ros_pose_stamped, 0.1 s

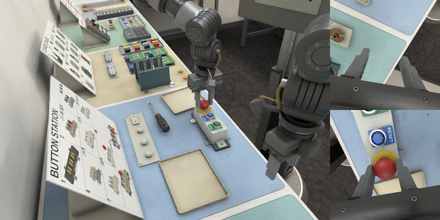R 385 -71 92, 0 0 -100, 96 -29 0, 38. L 486 292 171, 0 0 -100, -100 10 0, 56. Base. Camera 862 434 617, -41 -67 -62, -82 57 -8
right_pose: {position: {x: 0.3854, y: -0.0715, z: 0.0918}, orientation: {x: 0.804, y: 0.595, z: 0.000, w: 0.000}}
right_gripper: {position: 0.0384}
left_pose: {position: {x: 0.4861, y: 0.2923, z: 0.1714}, orientation: {x: 0.672, y: -0.740, z: 0.000, w: 0.001}}
left_gripper: {position: 0.0565}
base: {forward: 0.0000, left: 0.0000, turn_left: 0.000}

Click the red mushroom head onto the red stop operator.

right_pose: {position: {x: 0.3855, y: -0.0715, z: 0.0916}, orientation: {x: 0.804, y: 0.595, z: 0.000, w: 0.000}}
right_gripper: {position: 0.0532}
left_pose: {position: {x: 0.4863, y: 0.2924, z: 0.1712}, orientation: {x: 0.672, y: -0.740, z: 0.000, w: 0.001}}
base: {forward: 0.0001, left: 0.0000, turn_left: 0.000}
